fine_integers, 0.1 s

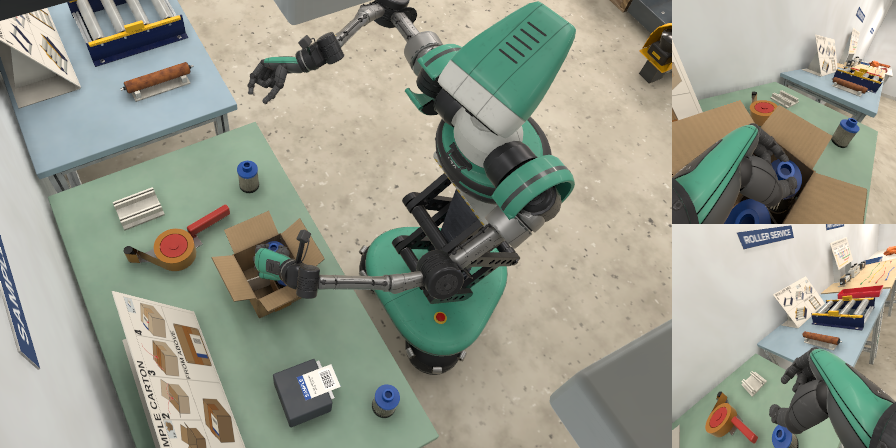R 507 -381 319, 73 35 -58, 43 -90 -1, 20, tips 15 22 124, 15 71 125, 7 44 75, -10 40 66, -21 39 60. L 628 -47 126, -38 -60 -70, -85 53 0, 12, tips 14 -28 124, 15 -64 125, 7 -45 62, -10 -43 56, -22 -42 51. Base. Camera 913 703 1577, -27 -44 -86, -88 46 5
50699,-38081,31916,-25604,-5652,-13154,2027,1478,2226,12434,1488,7136,12515,655,4371,7454,-984,4040,6613,-2101,3863,5953,62840,-4724,12624,11631,-21037,4895,1189,1449,-2752,12443,1506,-6400,12535,658,-4482,6245,-1005,-4326,5573,-2206,-4204,5106,0,0,0

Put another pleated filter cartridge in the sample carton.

50678,-38071,31943,-25602,-5654,-13157,2031,1489,2209,12436,1480,7107,12510,651,4384,7477,-988,4044,6631,-2069,3866,5952,62899,-4723,11153,11652,-21046,4903,0,1613,-4291,12040,1739,-4934,12061,653,-4434,6276,-1034,-4266,5587,-2153,-4166,5116,-2,0,-1
